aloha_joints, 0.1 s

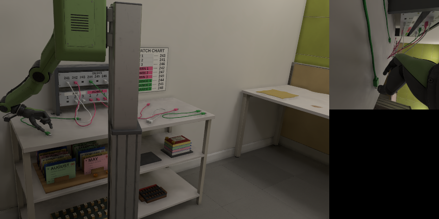R joints 26 23 24 -113 91, 240 -381 782, -61 54 -58, -68 -74 2, 21, tips 15 22 124, 15 72 125, 6 43 74, -10 40 66. Torso joints 819. Base. Camera 7 1088 1352, -25 -92 -30, -97 24 7
[0.449, 0.394, 0.423, -1.969, 1.596, 0.22, 0.015, 0.022, 0.124, 0.015, 0.072, 0.125, 0.006, 0.043, 0.074, -0.010, 0.040, 0.066, 0.819, 0.000, 0.000, 0.000]

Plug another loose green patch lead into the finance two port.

[0.454, 0.460, 0.397, -1.940, 1.510, 0.22, 0.015, 0.021, 0.124, 0.015, 0.072, 0.125, 0.006, 0.043, 0.074, -0.010, 0.040, 0.065, 0.819, 0.000, 0.000, 0.000]
